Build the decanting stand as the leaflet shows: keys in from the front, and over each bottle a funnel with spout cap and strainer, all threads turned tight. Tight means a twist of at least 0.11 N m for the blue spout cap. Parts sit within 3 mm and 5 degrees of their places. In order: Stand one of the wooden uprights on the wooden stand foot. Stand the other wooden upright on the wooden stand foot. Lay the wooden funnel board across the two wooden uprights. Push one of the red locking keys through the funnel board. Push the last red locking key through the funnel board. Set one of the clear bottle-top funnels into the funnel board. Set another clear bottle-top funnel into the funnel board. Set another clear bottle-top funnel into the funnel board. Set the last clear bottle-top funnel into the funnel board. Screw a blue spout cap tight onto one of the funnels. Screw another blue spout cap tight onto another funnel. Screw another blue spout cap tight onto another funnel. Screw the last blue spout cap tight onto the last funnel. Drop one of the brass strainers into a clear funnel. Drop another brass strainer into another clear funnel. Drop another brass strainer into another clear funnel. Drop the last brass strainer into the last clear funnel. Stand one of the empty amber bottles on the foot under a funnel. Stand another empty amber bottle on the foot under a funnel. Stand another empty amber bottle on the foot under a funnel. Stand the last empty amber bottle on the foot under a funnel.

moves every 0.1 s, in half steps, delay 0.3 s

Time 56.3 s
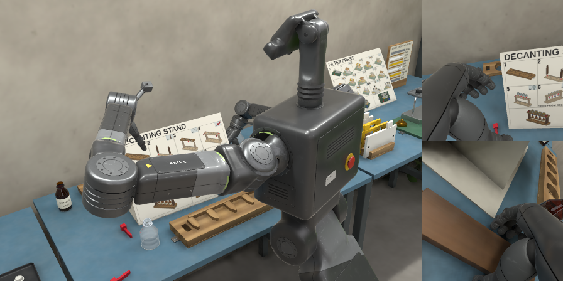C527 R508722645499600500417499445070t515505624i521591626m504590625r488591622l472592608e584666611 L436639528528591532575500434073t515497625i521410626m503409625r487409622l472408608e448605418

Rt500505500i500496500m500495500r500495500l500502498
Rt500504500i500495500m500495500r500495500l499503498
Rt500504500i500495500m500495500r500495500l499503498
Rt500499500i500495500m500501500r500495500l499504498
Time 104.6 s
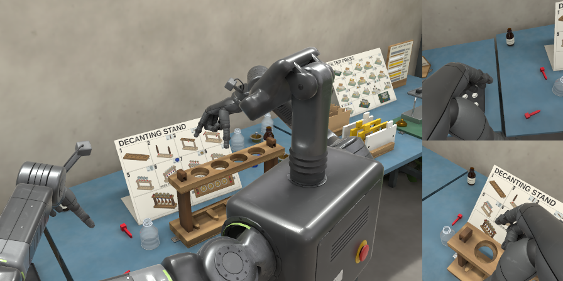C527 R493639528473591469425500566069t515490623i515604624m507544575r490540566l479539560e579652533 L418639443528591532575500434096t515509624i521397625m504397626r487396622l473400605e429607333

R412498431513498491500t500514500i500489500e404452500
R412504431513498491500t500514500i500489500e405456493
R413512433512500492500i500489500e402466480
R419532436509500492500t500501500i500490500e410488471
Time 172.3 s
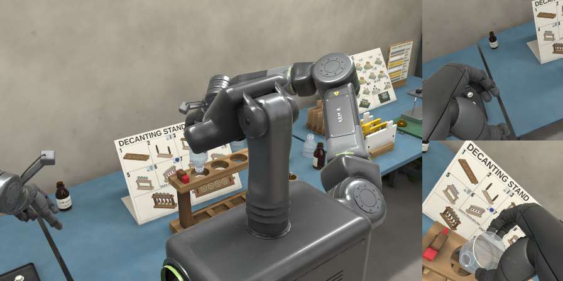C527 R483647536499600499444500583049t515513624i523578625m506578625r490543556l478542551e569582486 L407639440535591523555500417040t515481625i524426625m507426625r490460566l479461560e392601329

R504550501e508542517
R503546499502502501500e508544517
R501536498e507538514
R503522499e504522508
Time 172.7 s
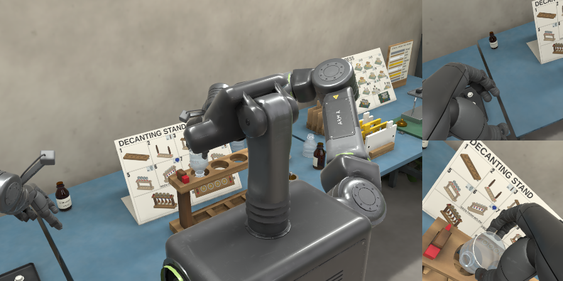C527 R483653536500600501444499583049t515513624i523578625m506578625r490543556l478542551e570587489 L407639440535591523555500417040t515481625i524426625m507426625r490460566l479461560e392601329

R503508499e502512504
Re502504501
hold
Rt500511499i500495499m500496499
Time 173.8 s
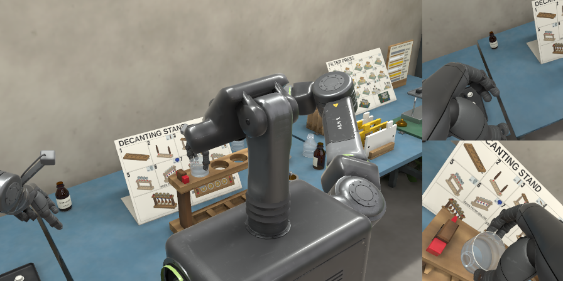C527 R484662536500600502445498583054t516511624i524580625m506579625r490543556l478542551e571595492 L407639440535591523555500417040t515481625i524426625m507426625r490460566l479461560e392601329

Rt499494500r500498506l500499504
Rr500499504l501498506
R501494498r500500503
R502474497r500500502l500500502
R503450495r500500502l500500502
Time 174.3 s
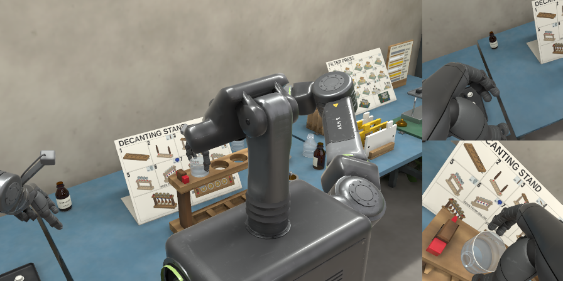C527 R484662536500600502445498583071t516503624i524589626m506589625r490540559l478542554e571595492 L407639440535591523555500417040t515481625i524426625m507426625r490460566l479461560e392601329

R514432483r500500502
R522428471r500500502
R525438466r500500502
R520456470r500500502l501499501e522478486
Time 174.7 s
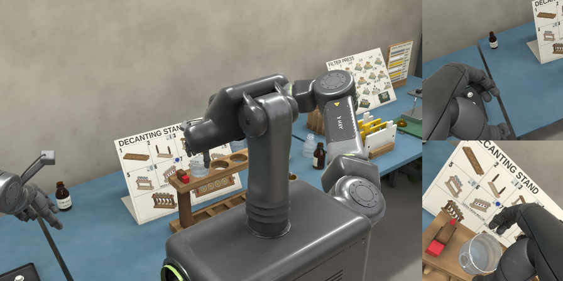C527 R484657536500600502445498583072t515503624i524590626m506590625r490540563l478540558e572593491 L407639440535591523555500417040t515481625i524426625m507426625r490460566l479461560e392601329

R511476483
hold
hold
hold
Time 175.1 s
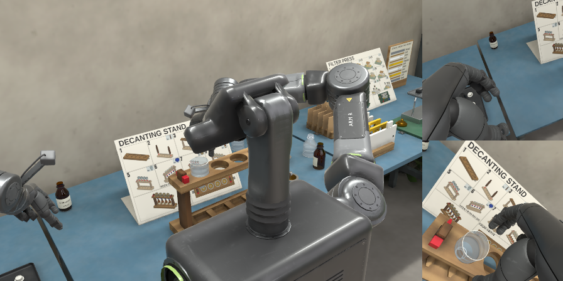C527 R488645530499600502445498583072t515503624i524590626m506590625r490540565l479539559e578588488 L407639440535591523555500417040t515481625i524426625m507426625r490460566l479461560e392601329

hold
hold
B501498500
B505491500
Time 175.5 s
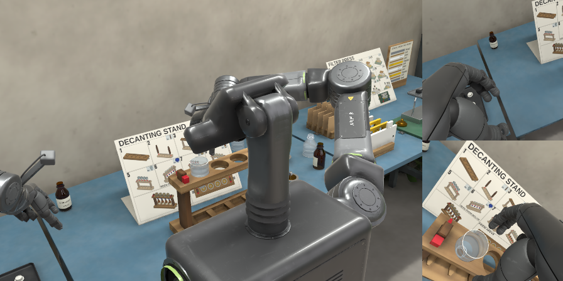C527 R488644530500600502445498583072t515503624i524590626m506590625r490540566l479539560e578587488 L407639440535591523555500417040t515481625i524426625m507426625r490460566l479461560e392601329

B510481500
B516471500
R509504511 B520461500
B524453500
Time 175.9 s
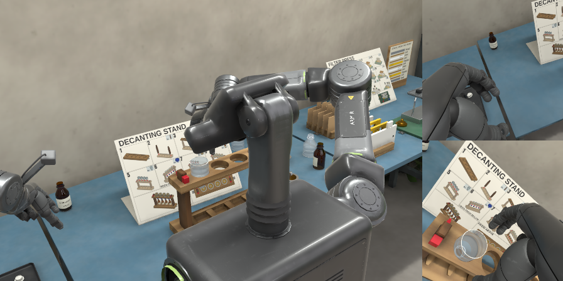C527 R488644530500600502445498583072t515503624i524590626m506590625r490540566l479539560e579587489 L408639441536590524555500417040t515481625i524426625m507426625r490460566l479461560e393601331

B528447500
B531443500
B532440500
B532440501
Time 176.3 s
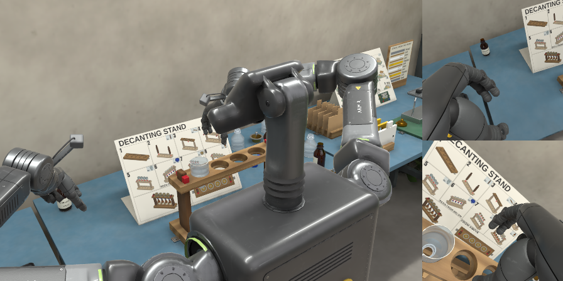C527 R499644548499600502445498583072t515503624i524590626m506590625r490540566l479539560e588588504 L418639459535591523555500417040t515481625i524426625m507426625r490460566l479461560e401601346

B532440500
B531441500
B529445500
B525451501
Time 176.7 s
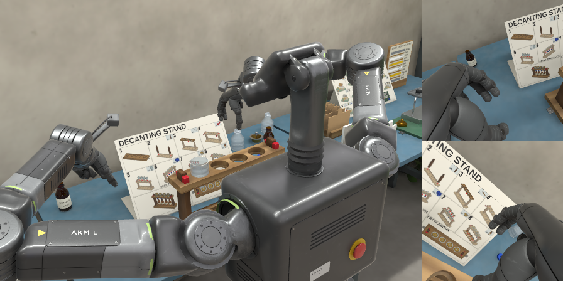C527 R511644574500600502445498583072t515503624i524590626m506590625r490540566l479539560e600587528 L431639484535591523555500417040t515481625i524426625m507426625r490460566l479461560e414601370

B522458500
B518466500
B513476500
B507487500
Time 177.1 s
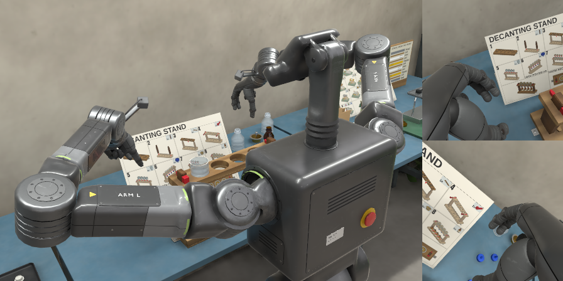C527 R524645596499600501445498583072t515503624i524590626m506590625r490540566l479539560e612587552 L443639507535591523555500417040t515481625i524426625m507426625r490460566l479461560e427601393

hold
hold
hold
hold
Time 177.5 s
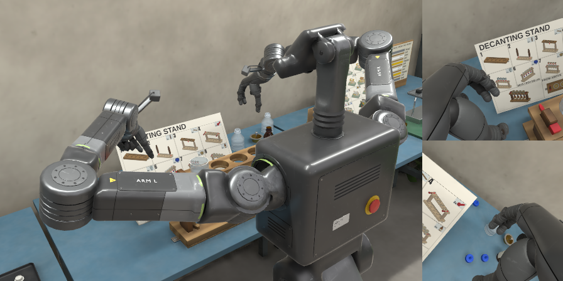C527 R528645605499600501445498583072t515503624i524590626m506590625r490540566l479539560e618587562 L448639515535591523555500417040t515481625i524426625m507426625r490460566l479461560e433602404

hold
hold
hold
hold
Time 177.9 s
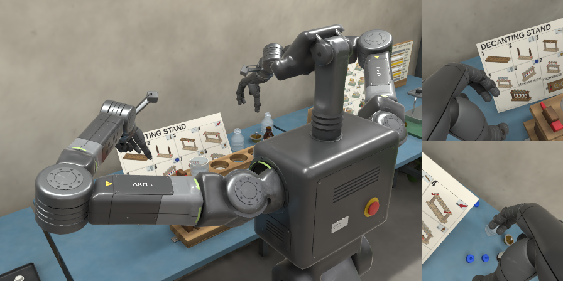C527 R527644604500600502445498583072t515503624i524590626m506590625r490540566l479539560e618587562 L447639514535591524555500417040t515481625i524426625m507426625r490460566l479461560e432601404

hold
R518508509500504500500t500505500i500496500m500496500 Lt500504500i500496500m500496500
R537520525500508500500t500510500i500490500m500490500 Lt500509500i500490500m500490500
R557534541500512500500t500512500i500488500m500488500 Lt500514500i500486500m500485500
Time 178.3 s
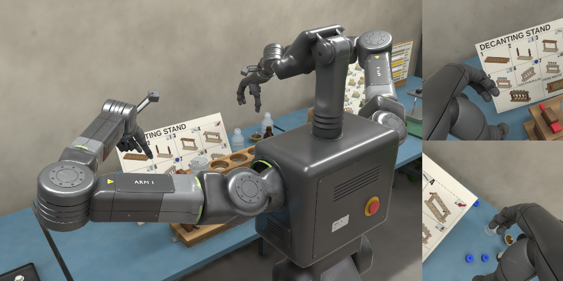C527 R528644604500600502445498583072t515503624i524590626m506590625r490540566l479539560e618587562 L447639515535591523555500417040t515481625i524426625m507426625r490460566l479461560e432601404

R569540549500514500500t500501500i500500499m500499500 Lt500515500i500485500m500485500
R577546554499516502500t500505500i500498500m500498500r500500499l500500499e545550504
R579546555500516500500t500501500i500497500m500497500r499500500e545548501
R580548554500516500500t500504500r499500500e537538498
